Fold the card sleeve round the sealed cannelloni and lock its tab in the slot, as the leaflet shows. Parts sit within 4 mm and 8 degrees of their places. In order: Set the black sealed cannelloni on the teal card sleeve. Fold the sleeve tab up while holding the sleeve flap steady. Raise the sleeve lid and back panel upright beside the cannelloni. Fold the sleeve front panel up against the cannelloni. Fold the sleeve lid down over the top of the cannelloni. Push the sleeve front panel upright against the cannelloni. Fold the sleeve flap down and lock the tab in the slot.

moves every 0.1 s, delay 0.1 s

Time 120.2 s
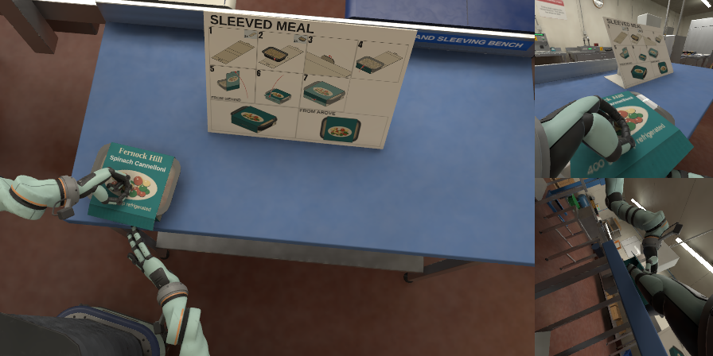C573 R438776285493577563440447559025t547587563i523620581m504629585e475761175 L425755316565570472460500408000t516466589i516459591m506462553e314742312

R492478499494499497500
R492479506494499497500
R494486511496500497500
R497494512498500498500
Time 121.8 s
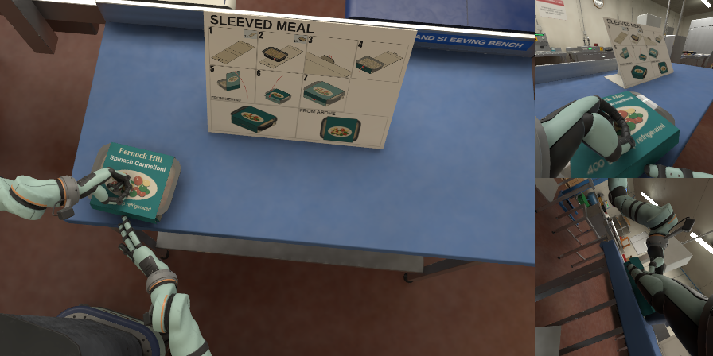C573 R435772291497583555437456564026t547587563i523620581m505630584e479760187 L425755316565571472460500408000t516465589i516458591m506462553e314742312

hold
Rm497497504
hold
Rm496497504
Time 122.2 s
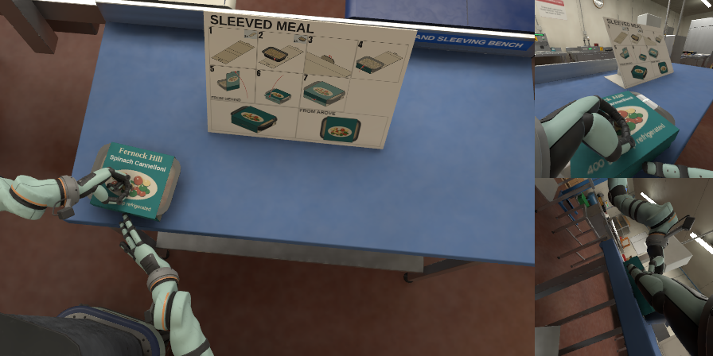C573 R435772292497583555436456563026t547587563i523620581m506630585e480760188 L425755316565571472460500408000t516465589i516458591m506462553e314742312

R499500499 L499502499t502485491i503514489
R498499496498499503500m495496504 L496496500t500493497i501505495m500501502
R496497491497498507500m496495506 L491488501500499500500t498510503i498486501m500502506
R495495487497497509500m498499500 L480478502500496500500t497523503i497477502m500501506
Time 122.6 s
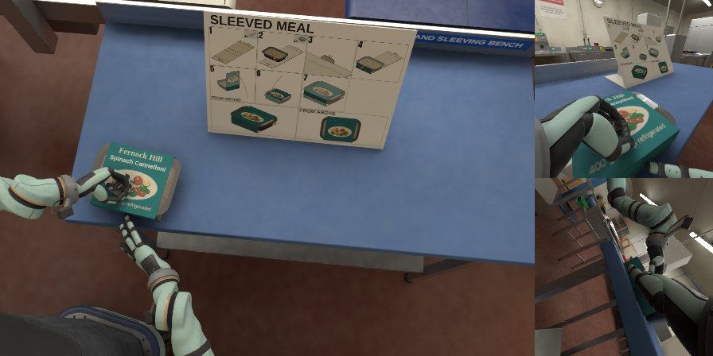C573 R435772291494584554437455563024t547587563i523620581m502626589e480760188 L424754316565571472460500408000t516465589i517458591m506463554e314742312

R493495485497497511500m502503497e500494488 L470473503500494500500t497526503i496474502m500500505
R492494484496497512500 L464472503500493500500t499519501i497481501m500500505
R493494483495496512500m502503497 L463472504500493500500t500510499
R493494483494495512500m501501498 L463473504500493500500
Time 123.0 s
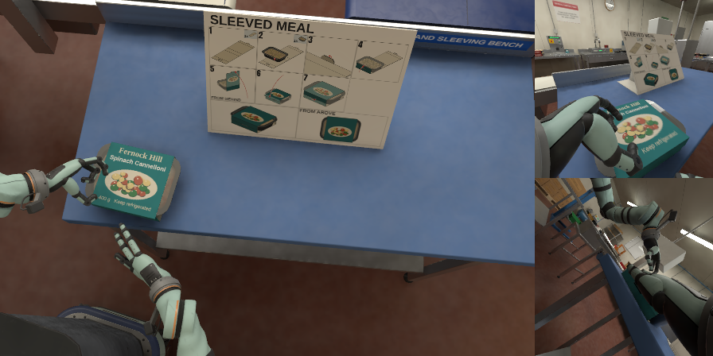C573 R431770284477584549442448563025t547587563i523620581m503629586e479758182 L411743318567570478469500405029t513489593i513431593m506464561e305736314

R493493483493494511500m501502498 L466474504500493500500
R493493483492494510500 L478483502
R494492483493494509500m500501498
R496493484494495508500m500502498
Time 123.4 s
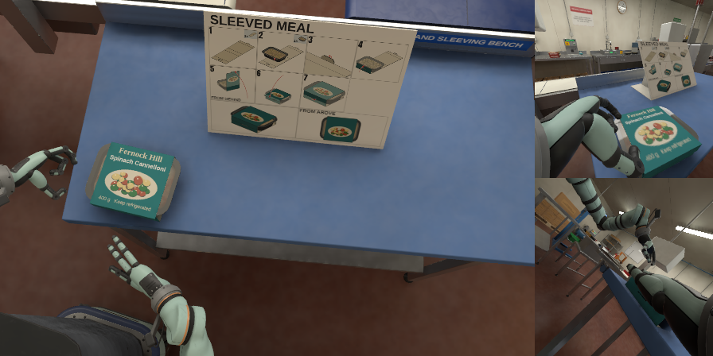C573 R428768276460584537446445564025t547587563i523620581m504629586e478757178 L400735320569570483476500403033t513492592i513429593m506464562e295730315

R496494486494496507500
R497496492496497504500m500501498
Rm500502498
R499499499
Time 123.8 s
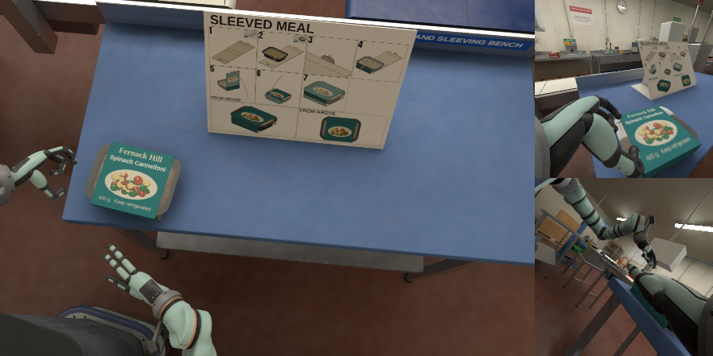C573 R427766272451582529447445565025t547587563i523620581m504629586e478757175 L400735320569571483476500403033t513492592i513429593m506464562e295729315

R499499499m500501498
Rm500501498
hold
Rm500501498
hold
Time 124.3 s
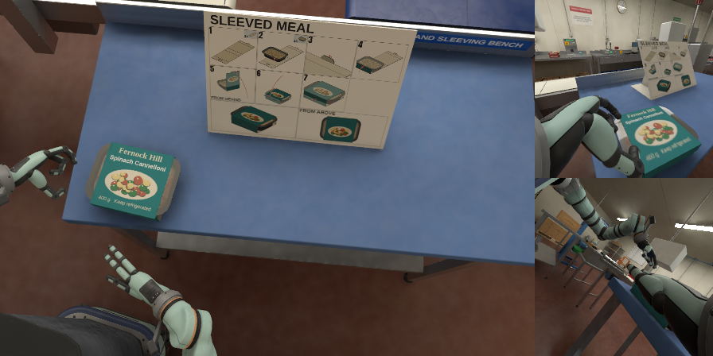C573 R427766271451582529447445565025t547587563i523620581m504628587e478757175 L400735320569571483476500403033t513492592i513429593m506464562e295729315

hold
hold
hold
hold
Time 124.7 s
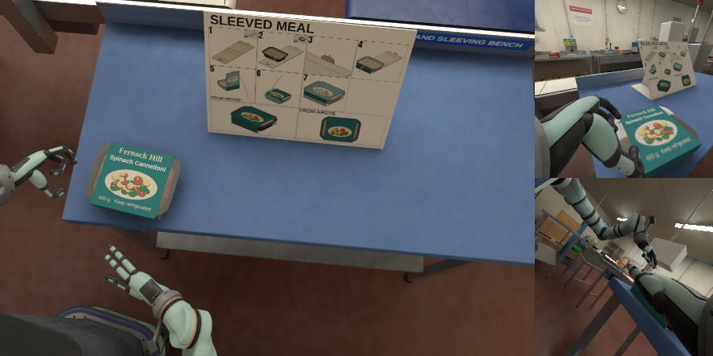C573 R427766271451582529447445565024t547587563i523620581m504627588e478757175 L400735320569571483476500403033t513492592i513429593m506464562e295729315

hold
hold
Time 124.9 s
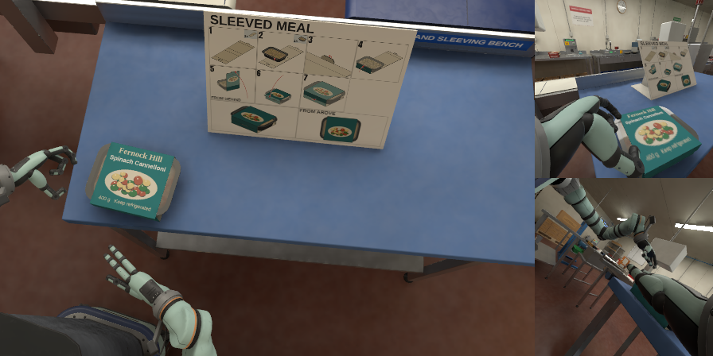C573 R427766271451582529447445565024t547587563i523620581m504627589e478757175 L400735320569571483476500403033t513492592i513429593m506464562e295729315

hold
hold
hold
hold
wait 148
done
